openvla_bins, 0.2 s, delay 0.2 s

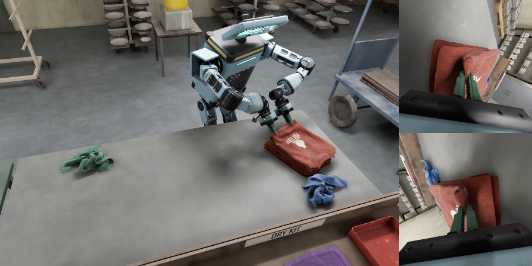R 461 2 1667, 46 88 6, -47 19 86, 7. L 581 -61 1745, 46 89 4, 46 -20 -86, 7. Base. Camera 2004, 3 -75 -66

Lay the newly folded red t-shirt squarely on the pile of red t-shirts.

124 133 138 128 128 128 14 124 133 138 128 128 128 12 128 128 128
